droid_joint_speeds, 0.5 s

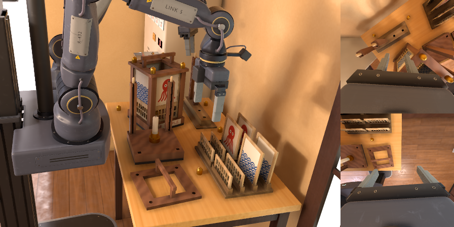R joints 0 5 -18 96 -18 74 -13, 381 -386 365, 0 0 -100, 0 -100 0, 110. L joints -18 39 -32 69 7 68 -50, 591 242 322, 13 -11 -99, -65 -76 0, 44. Torso joints 549. Base. Camera -10 -1144 756, 32 84 -44, 94 -32 6

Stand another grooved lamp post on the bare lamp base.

[0.00, 0.00, 0.00, 0.00, 0.00, 0.00, 0.00, 0.00, 0.17, 0.37, -0.18, -0.60, 0.18, 0.09, 0.95, 0.60, 0.000, 0.000, 0.000, 0.000]
